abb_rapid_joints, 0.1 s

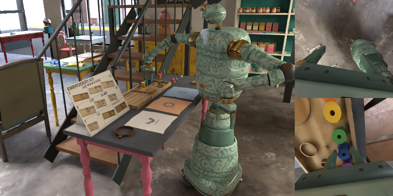R joints 47 90 -70 95 107 -73 -16, 333 -559 888, -1 -1 -100, 67 -74 0, 44. L joints -43 76 20 132 89 -90 64, 259 402 891, 0 0 -100, 0 -100 0, 110. Torso joints 370. Base. Camera 1123 1454 1520, -34 -88 -35, -93 37 -2
T_ROB_R: MoveAbsJ [46.7,90.0,-70.0,95.1,106.9,-72.5,-16.0], vmax, fine, tool0;
T_ROB_R: g_MoveTo 43.8;
T_ROB_L: MoveAbsJ [-42.5,75.9,19.6,131.6,89.3,-89.9,63.6], vmax, fine, tool0;
T_ROB_L: g_MoveTo 110.0;
Set_torso [369.6];
Set_base [0.0,0.0,0.0];

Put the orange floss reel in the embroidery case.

T_ROB_R: MoveAbsJ [47.3,91.2,-69.4,96.4,107.9,-74.0,-15.3], vmax, fine, tool0;
T_ROB_L: MoveAbsJ [-42.6,75.7,19.7,131.6,89.3,-90.0,63.5], vmax, fine, tool0;
